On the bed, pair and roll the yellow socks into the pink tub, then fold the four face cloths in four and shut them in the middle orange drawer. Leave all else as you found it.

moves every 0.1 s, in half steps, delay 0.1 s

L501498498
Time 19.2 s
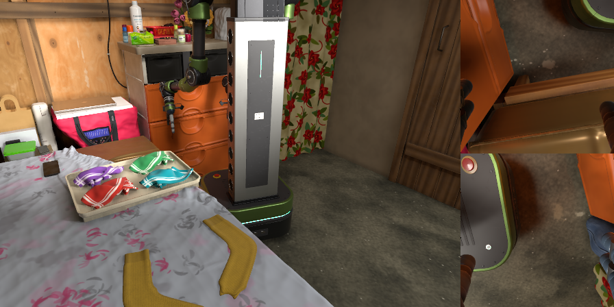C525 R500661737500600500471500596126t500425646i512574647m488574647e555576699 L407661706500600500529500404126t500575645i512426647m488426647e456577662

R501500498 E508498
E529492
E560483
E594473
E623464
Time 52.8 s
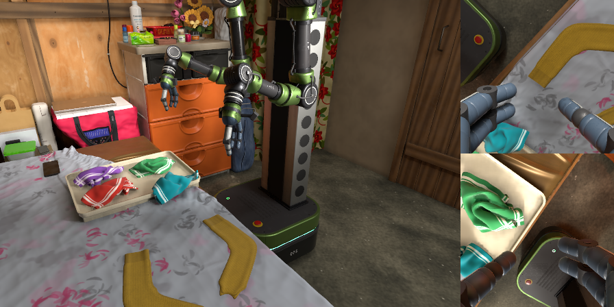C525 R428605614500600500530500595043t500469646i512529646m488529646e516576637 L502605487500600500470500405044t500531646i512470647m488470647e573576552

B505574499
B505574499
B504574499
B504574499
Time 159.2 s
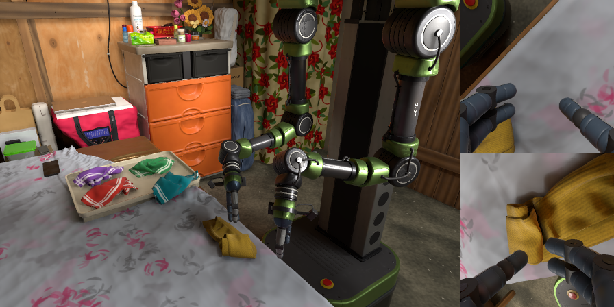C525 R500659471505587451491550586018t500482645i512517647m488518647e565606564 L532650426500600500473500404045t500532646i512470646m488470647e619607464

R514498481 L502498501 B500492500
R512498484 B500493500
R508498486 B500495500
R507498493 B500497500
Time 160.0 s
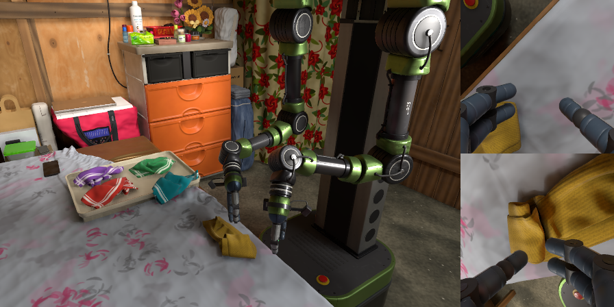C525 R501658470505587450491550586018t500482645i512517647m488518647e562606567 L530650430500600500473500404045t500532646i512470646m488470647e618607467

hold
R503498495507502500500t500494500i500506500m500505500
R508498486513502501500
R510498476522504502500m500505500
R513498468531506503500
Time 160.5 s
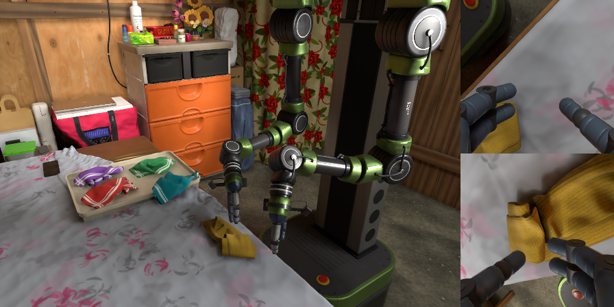C525 R501659469505589454491546588027t500477645i512521647m488521647e561606567 L530650430500600500473500404045t500532646i512470646m488470647e618607467

R514498462538508502500
R513496456541510502500
R512496453543510503500
R510498452544510501500
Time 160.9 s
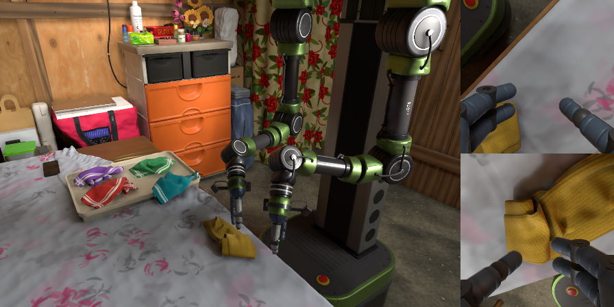C525 R503659463502596473495527596030t500476645i512523647m488523647e554607561 L530650430500600500473500404045t500532646i512470646m488470647e618607467

R506502452544510501500
R501506452545510499500
R500512451545510499500
R497516451545510499500
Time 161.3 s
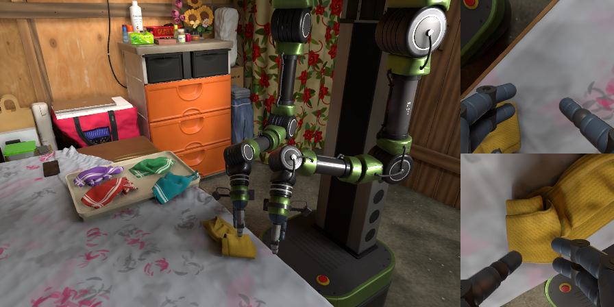C525 R504660456501600498500502600030t500476645i512523647m488523647e546606547 L530650430500600500473500404045t500532646i512470646m488470647e618607467

R497522456544508501500
R498526461540506499500
R499530471533502499500
R499528478524502498500
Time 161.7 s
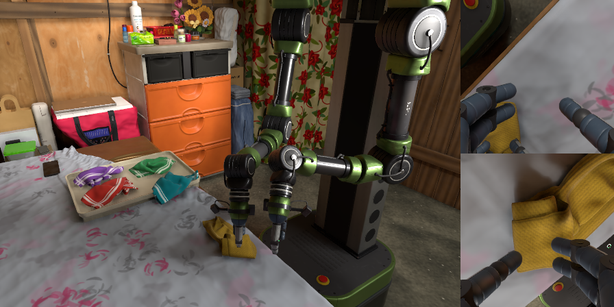C525 R504664449501597522504478597030t500476645i512523647m488523647e539602531 L530650430500600500473500404045t500532646i512470646m488470647e618607467

R499520490514500499500
R500510496
hold
hold
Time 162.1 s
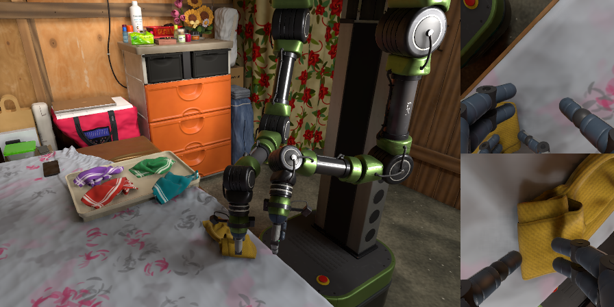C525 R504667447502595531504469595030t500476645i512523647m488523647e538600526 L530650430500600500473500404045t500532646i512470646m488470647e618607467

hold
R502502501t500498500i500502500m500502500
R501506503500502500500
R501512503
R499516502500504500500
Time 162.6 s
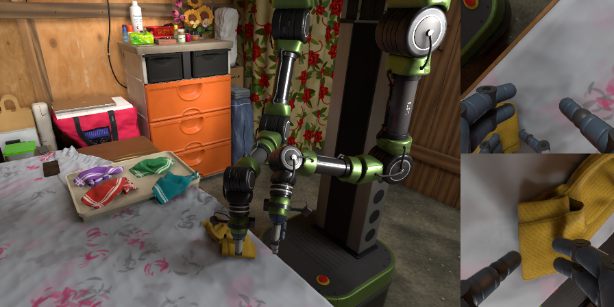C525 R504668447502595531505469595033t500474645i512524647m488524647e538600526 L530650430500600500473500404045t500532646i512470646m488470647e618607467

R499518502500504500500
R497520501499506502500
R499520502
R499520502500504500500
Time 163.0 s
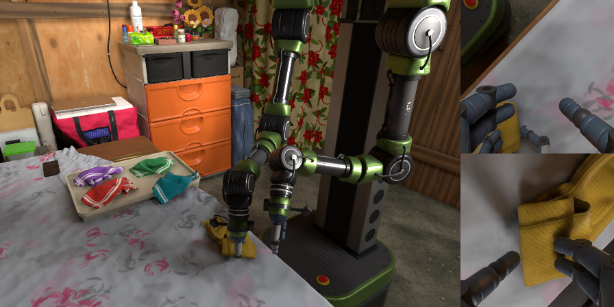C525 R503671448502595531507469595034t500474645i512525647m488525647e538599525 L530650430500600500473500404045t500532646i512470646m488470647e618607467

R500516500500504500500
R499514502
hold
hold
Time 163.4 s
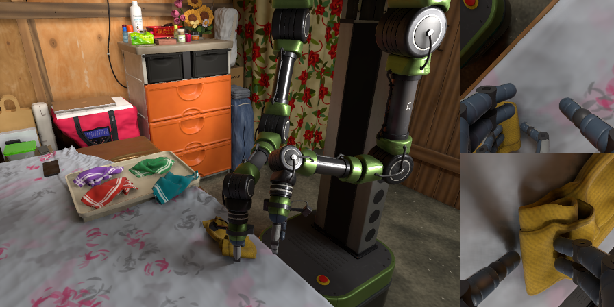C525 R503674447503595531509469595034t500474645i512525647m488525647e537599525 L530650430500600500473500404045t500532646i512470646m488470647e618607467

R502500501
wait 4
R501500503
R501502503
hold
hold
R501502503i500501499
hold
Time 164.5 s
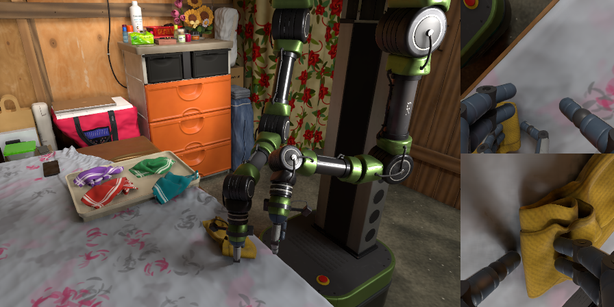C525 R503674447503595530509469595034t500474645i512526646m488525647e537599525 L530650430500600500473500404045t500532646i512470646m488470647e618607467

Rt500500501
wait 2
Rt500505500i500497501m500495500
R501502505504500500500
R502502508t500505500i500496501m500495500
R503500507505500499500t500505500i500495500m500495500
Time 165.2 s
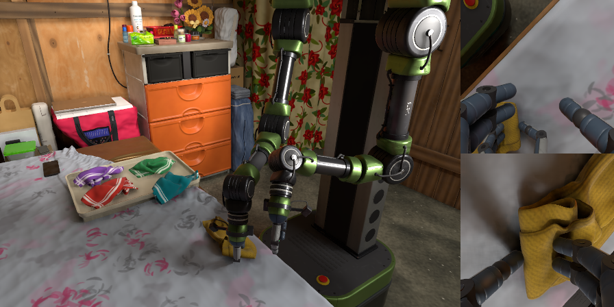C525 R503675448503595532509468594026t500479645i512523647m488521647e537599525 L530650430500600500473500404045t500532646i512470646m488470647e618607467

R501500505505502499500t500505500i500495500m500495500
R501502505505502499500t500505500i500495500m500495500
R500502507504500500500t500505500i500495500m500495500
R500502507504500500500t500505500i500495500m500494500
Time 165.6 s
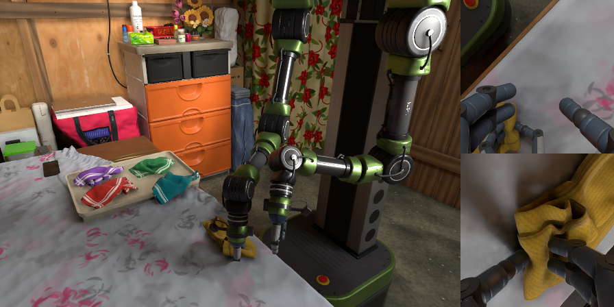C525 R503675449504594535510465593016t500484646i512518647m488516647e537599524 L530650430500600500473500404045t500532646i512470646m488470647e618607467

R500500507504500500500t500505500i500494500m500494500
R500500507505500499500t500505500i500494500m500494500
R502502508505500499500t500506500i500494500m500493500
R502502508505500499500t500506499i500494499m500493499
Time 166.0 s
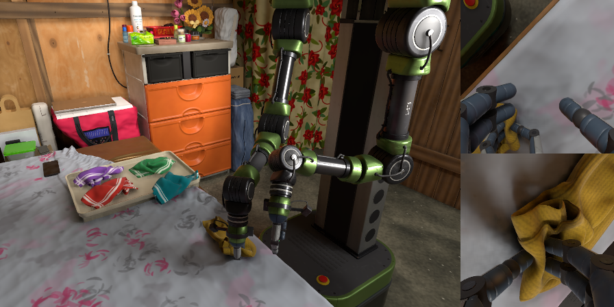C525 R503675450504593537509462592008t500488646i512514647m488512648e537598523 L530650430500600500473500404045t500532646i512470646m488470647e618607467

R502502508504500500500t500505499i500493499m500492499
R502502508505500499500t500502499i500493499m500491499
R501502505504500500500i500493499m500494499
Rt500509496i500494497m500492496
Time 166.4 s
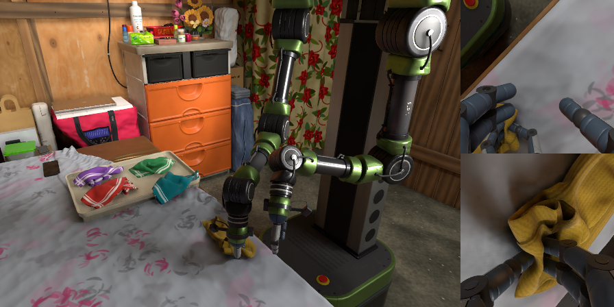C525 R504675451504592540509460591006t500487647i512511648m488508649e536598522 L530650430500600500473500404045t500532646i512470646m488470647e618607467

Rt500521491i500486494m500485492
Rt500530483i500479489m500477487
Rt500531482i500477489m500475487
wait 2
R500498504496500500500i500478489
R500494507488498500500
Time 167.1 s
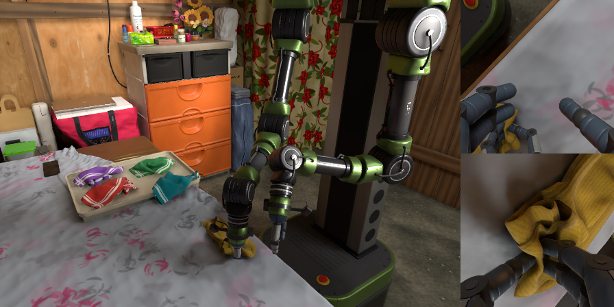C525 R504675451503591540509459591002t500490646i512510647m488508648e536598522 L530650430500600500473500404045t500532646i512470646m488470647e618607467

R501490510481498500500m500475487
R502486513473498502500
R501482514468496502500
R502478515464496501500
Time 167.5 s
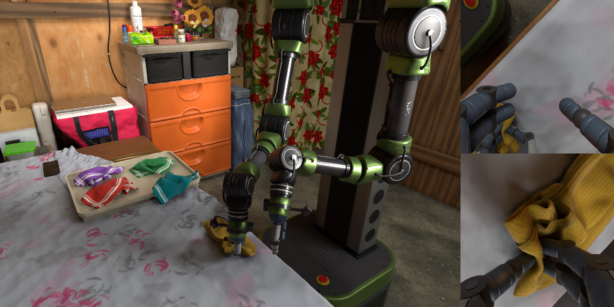C525 R504673452503596529508471595002t500490646i512510647m488508648e539601530 L530650430500600500473500404045t500532646i512470646m488470647e618607467

R500474516463494503500
R500474516463494503500
R500472516463492503500
R498472518464490501500
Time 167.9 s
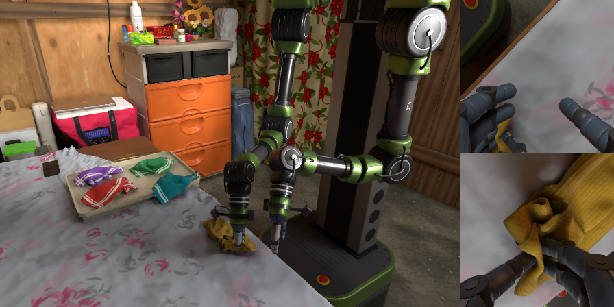C525 R504669454501600509505491599001t500490646i512510646m488508648e544605543 L530650430500600500473500404045t500532646i512470646m488470647e618607467

R498472518462490500500
R497472520462490500500
R497474520462490500500
R496476521464488501500
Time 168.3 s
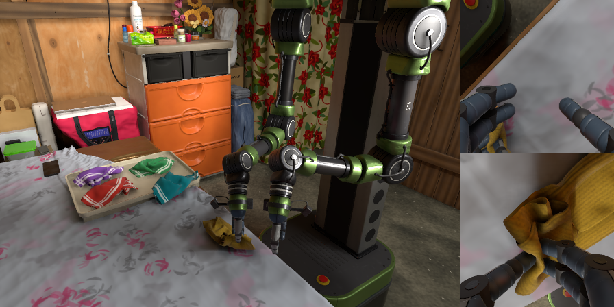C525 R503665456501599488499512599001t500490646i512510646m488508648e549607553 L530650430500600500473500404045t500532646i512470646m488470647e618607467

R495478523465486500500
R494480525466486498500
R493480526467484496500
R493482526465484495500
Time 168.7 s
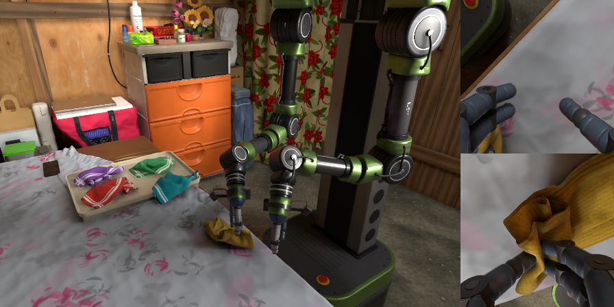C525 R502661460504595470492530595001t500491646i512510646m488508648e553607560 L530650430500600500473500404045t500532646i512470646m488470647e618607467

R491484527465484495500
R489488529465484495500
R488492530467482496500
R488496530467482496500
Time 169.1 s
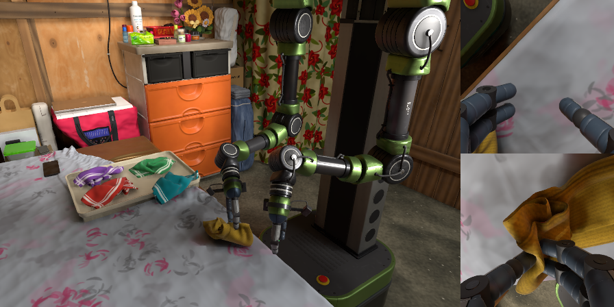C525 R501659464510588453484548586001t500491646i512510646m488508648e556607562 L530650430500600500473500404045t500532646i512470646m488470647e618607467

R487500532468480495500
R485502533469478493500
R485504533470478491500
R483508532472476492500
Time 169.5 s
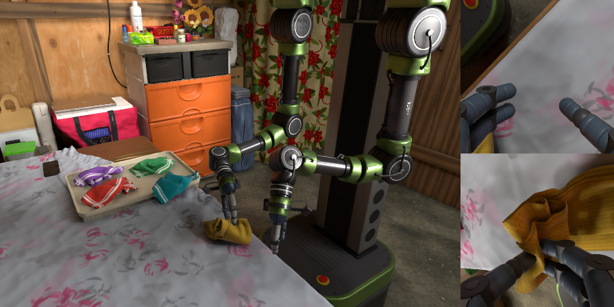C525 R498659468520578440477563574001t500491646i512509646m488508647e554607560 L530650430500600500473500404045t500532646i512470646m488470647e618607467

R485512533475476492500
R482512533479476492500
R483516532484478492500
R482522529487480494500
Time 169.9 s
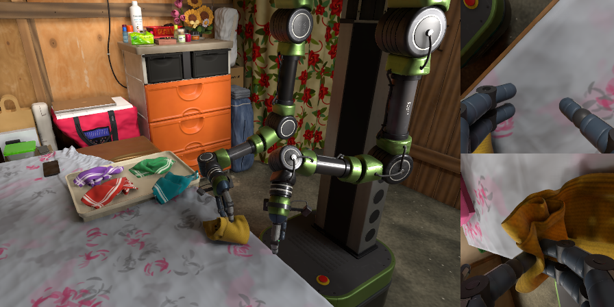C525 R496661473531569434471573562001t500491645i512509646m488507647e547607556 L530650430500600500473500404045t500532646i512470646m488470647e618607467

R483526527490480496500
R484528526494480499500
R486530522498482499500
R490528517502484501500
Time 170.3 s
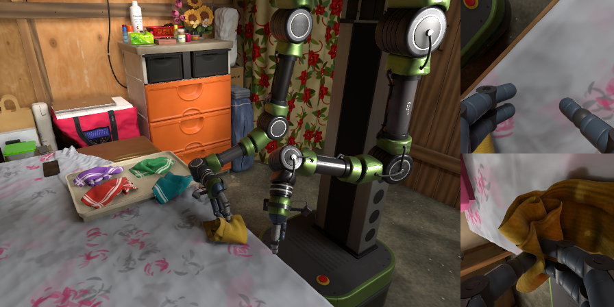C525 R493666478539565435466576556000t500491645i512509646m488507647e537606553 L530650430500600500473500404045t500532646i512470646m488470647e618607467

R494524513503486502500
R496518510503490502500
R499512506503492502500
hold
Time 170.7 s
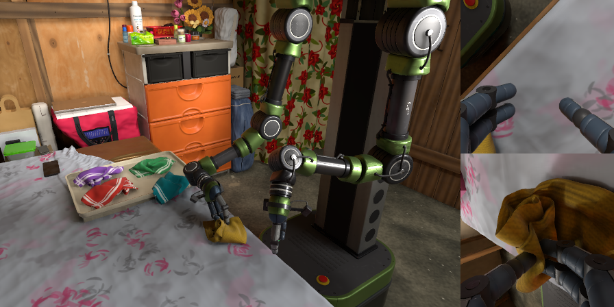C525 R492669479543566439462575554000t500491645i512509646m488507647e532604551 L530650430500600500473500404045t500532646i512470646m488470647e618607467

hold
hold
hold
R499502502t500525485i500481490m500479488
R498506503499502502500t500512493i500492495m500491494
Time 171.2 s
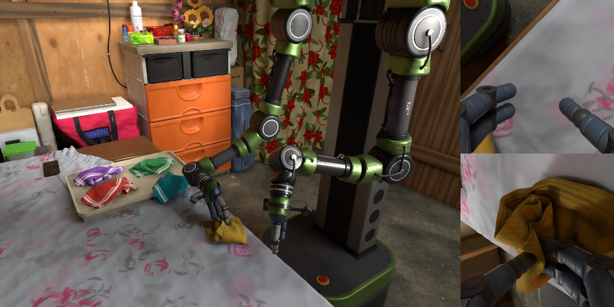C525 R492670480543567440461574555000t500491645i512509646m488507647e532604551 L530650430500600500473500404045t500532646i512470646m488470647e618607467

R497504505t500496498i500504499m500505498
R497500505t500490500i500508500m500510499
R499496506500500500500t500489501i500509501m500511500
R499494506t500490502i500508501m500510501
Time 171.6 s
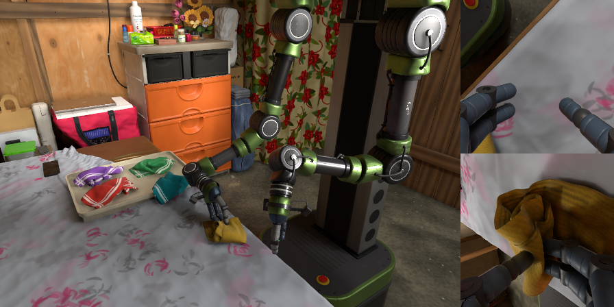C525 R492670480542567439461574555015t500483645i512516646m488515646e532604551 L530650430500600500473500404045t500532646i512470646m488470647e618607467

R497492505t500496501i500503501m500504501
R497492505t500500501m500500501
R496492507503500502500t500502500i500499500m500498500
R494492510505500503500
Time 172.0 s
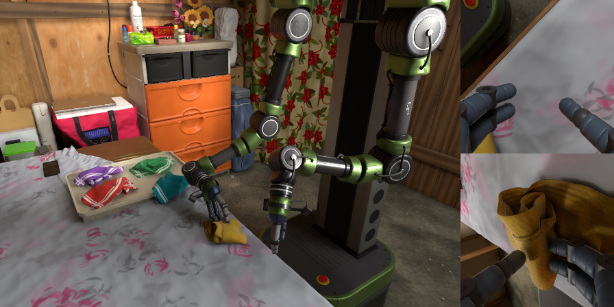C525 R491669481543567439461574555022t500480646i512519647m488519647e532604551 L530650430500600500473500404045t500532646i512470646m488470647e618607467

R492488514509500505500
R490484517511500509500
R492478516516500512500
R492472514519500514500
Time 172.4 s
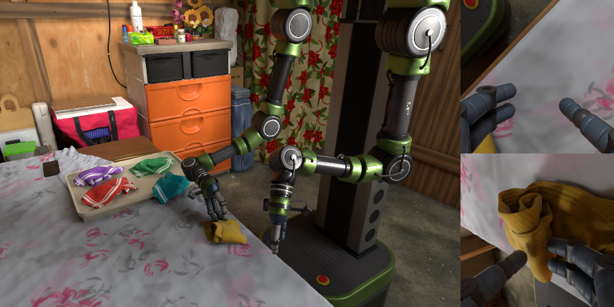C525 R489667484540572443458569559020t500481646i512519647m488518647e534605553 L530650430500600500473500404045t500532646i512470646m488470647e618607467

R494468510523500516500
R498466508525500517500
R500466504525500517500
R501466503524500515500
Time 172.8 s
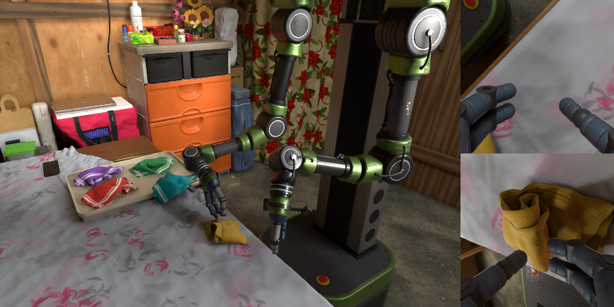C525 R488662485532582454452557567020t500481646i512519647m488518647e540606554 L530650430500600500473500404045t500532646i512470646m488470647e618607467

R499470502519500511500
R500476500514500508500
hold
hold
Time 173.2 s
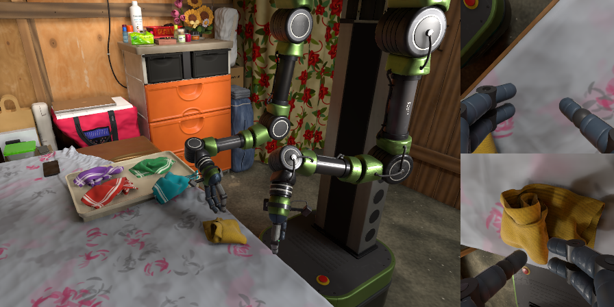C525 R488659485527588461449547572020t500481646i512519647m488518647e542606554 L530650430500600500473500404045t500532646i512470646m488470647e618607467

hold
hold
R505498496505504503500t500496500i500503500m500504500
R510496492510508506500t500490500i500509500m500510500
R517494484517512510500i500509500
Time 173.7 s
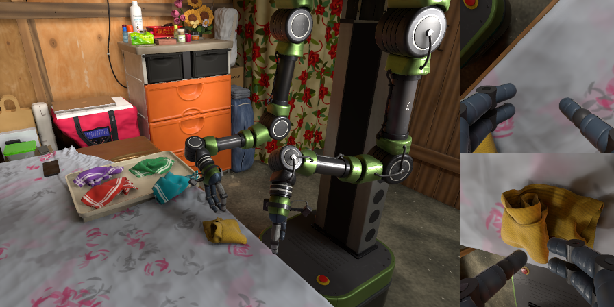C525 R488658485526589463450546573023t500479646i512520647m488519647e543606555 L530650430500600500473500404045t500532646i512470646m488470647e618607467

R524492477522516511500
R525492471527520514500
R526492469530522516500
R524494468532524517500
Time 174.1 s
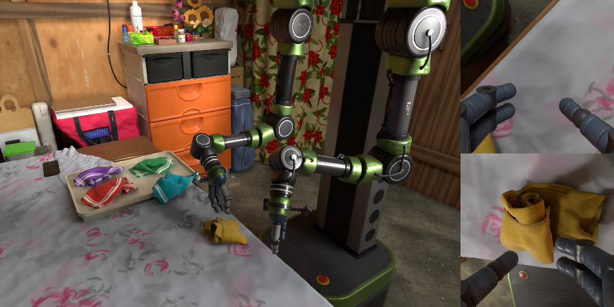C525 R491658482517595472454533583039t500471646i512528647m488528647e548607556 L530650430500600500473500404045t500532646i512470646m488470647e618607467

R524496465532524517500
R522496464532524517500
R522498464533524515500
R517500464534522514500
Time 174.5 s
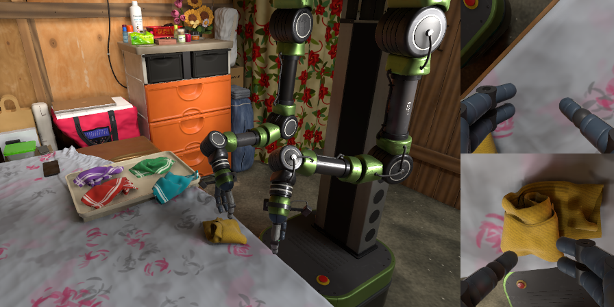C525 R495657477506599489464512592040t500471646i512528647m488528647e549607556 L530650430500600500473500404045t500532646i512470646m488470647e618607467

R512504461533522511500
R508506460533522511500
R506510459536520510500
R505516461536516510500
